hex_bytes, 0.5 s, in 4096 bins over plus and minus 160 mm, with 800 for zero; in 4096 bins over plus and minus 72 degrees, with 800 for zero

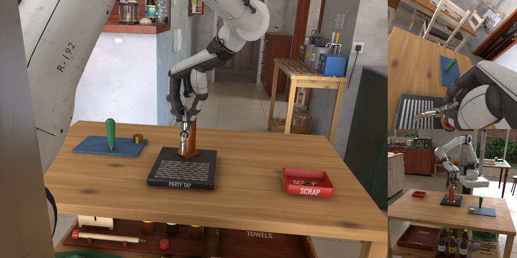R -13 265 837, -4 100 3, -83 -5 56, 6, tips 22 52 175, 35 80 177, 6 78 176, -14 61 80, -31 59 72. Camera 443, 1 34 94, 100 -3 0

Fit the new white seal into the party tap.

7F480D700800800800E847ED67388A83D8F98537F38DC856800800800800800800
